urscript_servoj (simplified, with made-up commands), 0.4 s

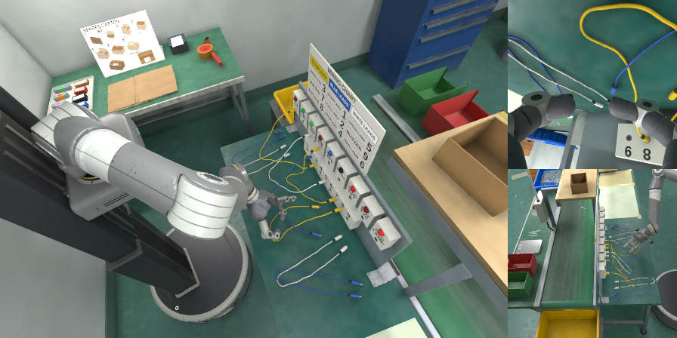R joints 63 85 33 122 52 -84 -111, 440 -263 845, 29 -53 -80, 74 65 -16, 34, tips 0 -30 158, 30 123 158, 0 27 160, -30 122 159. Torso joints 991. Base. Camera 286 -576 1781, 17 53 -83, 87 -48 -13
servoj([1.0956, 1.4833, 0.5724, 2.1308, 0.9119, -1.4688, -1.9456])
rq_move(198)
set_thumb([0.000, -0.030, 0.158])
set_index([0.030, 0.123, 0.158])
set_middle([0.000, 0.027, 0.160])
set_ring([-0.030, 0.122, 0.159])
set_torso([0.991])
set_base([0.000, 0.000, 0.0000])

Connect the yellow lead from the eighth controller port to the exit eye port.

servoj([1.1375, 1.5390, 0.5439, 2.1207, 0.5265, -1.3843, -1.9198])
set_index([0.030, 0.126, 0.156])
set_middle([0.000, 0.028, 0.160])
set_ring([-0.030, 0.125, 0.156])
set_torso([0.990])
set_base([0.000, 0.000, 0.0005])
